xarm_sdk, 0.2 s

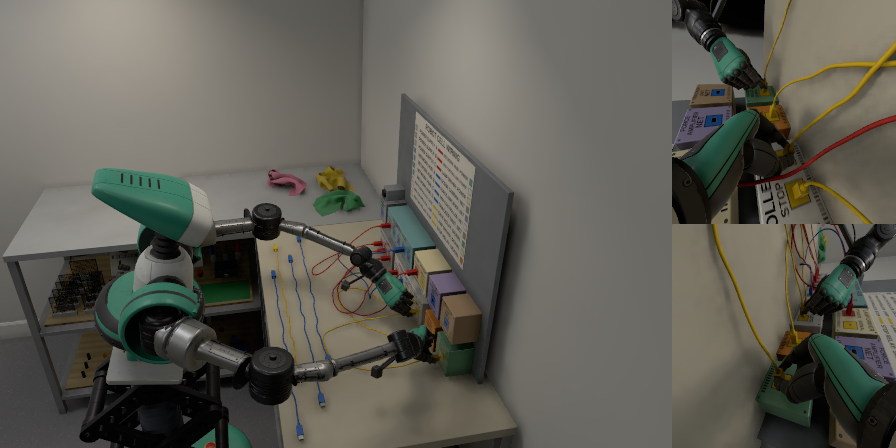R 741 -215 43, 70 -1 -71, 0 100 -1, 1, tips 15 36 123, 16 59 125, 7 45 63, -10 43 56, -22 42 51. L 744 -7 42, 70 0 -71, 0 100 1, 1, tips 15 -35 124, 16 -58 125, 7 -45 63, -10 -43 56, -22 -41 51. Base. Camera 263 -1283 1091, 17 86 -48, 98 -20 -1
right.set_servo_cartesian([741.0, -214.6, 43.0, -179.3, 44.5, -179.5])
right.set_gripper_position(10)
right.move_thumb(14.7, 36.0, 123.4)
right.move_index(16.5, 58.9, 125.3)
right.move_middle(6.6, 45.4, 62.8)
right.move_ring(-9.7, 43.1, 56.3)
right.move_little(-21.8, 41.6, 51.1)
left.set_servo_cartesian([744.4, -7.0, 41.7, 179.3, 44.6, 179.3])
left.set_gripper_position(12)
left.move_thumb(14.8, -35.1, 124.2)
left.move_index(15.8, -58.2, 125.4)
left.move_middle(6.8, -44.8, 63.0)
left.move_ring(-10.2, -42.6, 56.3)
left.move_little(-22.0, -41.5, 51.1)
base.move(0.0, 0.0, 0.0)

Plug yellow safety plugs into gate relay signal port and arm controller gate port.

right.set_servo_cartesian([752.0, -215.8, 40.4, -179.2, 44.5, -180.0])
right.set_gripper_position(4)
right.move_thumb(19.2, 68.2, 106.7)
right.move_index(22.0, 26.7, 107.3)
right.move_middle(6.6, 45.4, 62.7)
right.move_ring(-10.0, 43.0, 56.5)
right.move_little(-21.6, 41.7, 51.4)
left.set_servo_cartesian([755.2, -5.0, 39.1, 179.2, 44.5, 178.8])
left.set_gripper_position(0)
left.move_thumb(19.9, -70.5, 106.4)
left.move_index(22.8, -23.1, 106.4)
left.move_middle(6.8, -44.8, 62.9)
left.move_ring(-10.4, -42.8, 57.0)
left.move_little(-21.6, -41.5, 51.0)
